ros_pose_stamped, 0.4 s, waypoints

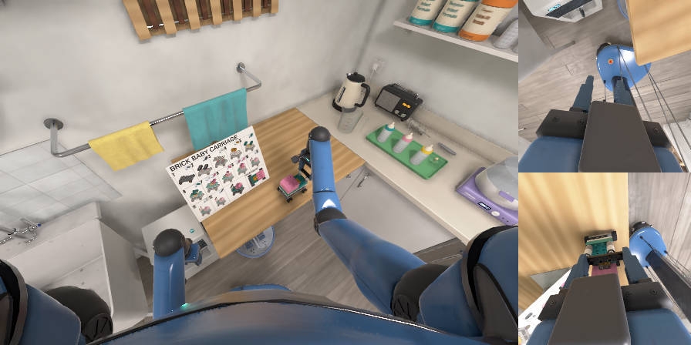R 610 -255 138, 0 0 -100, -86 -51 0, 63. L 265 234 91, 0 0 -100, 0 -100 0, 40. Base. Head -3 54. Camera 105 -4 840, 59 -3 -81, -5 -100 0
right_pose: {position: {x: 0.6103, y: -0.2551, z: 0.1385}, orientation: {x: -0.870, y: 0.493, z: 0.001, w: 0.001}}
right_gripper: {position: 0.0632}
left_pose: {position: {x: 0.2653, y: 0.2341, z: 0.0906}, orientation: {x: -1.000, y: -0.001, z: 0.000, w: 0.000}}
left_gripper: {position: 0.0404}
base: {forward: 0.0000, left: 0.0000, turn_left: 0.000}
head: {pan: -0.055, tilt: 0.935}

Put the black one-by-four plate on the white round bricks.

right_pose: {position: {x: 0.5710, y: -0.2790, z: 0.1374}, orientation: {x: -0.870, y: 0.493, z: 0.002, w: 0.001}}
right_gripper: {position: 0.0532}
left_pose: {position: {x: 0.2647, y: 0.2339, z: 0.0909}, orientation: {x: -1.000, y: -0.001, z: 0.000, w: 0.000}}
